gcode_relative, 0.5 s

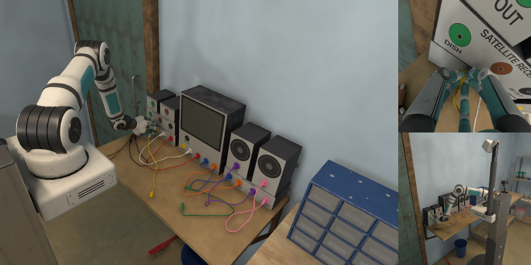R 650 366 61, 85 2 -52, -14 -95 -27, 18, tips 0 -16 147, 15 -5 147, 9 13 147, -11 15 148, -17 -5 148. Base. Camera -96 -623 853, 63 55 -55, 69 -73 7

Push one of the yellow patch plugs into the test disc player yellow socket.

G91 G1 X2.1 Y-0.2 Z0.1 A0.0 B0.0 C0.0 S14.5
M100 (ring) 2.0 -2.7 -3.9
M100 (little) 2.4 -0.2 -2.3
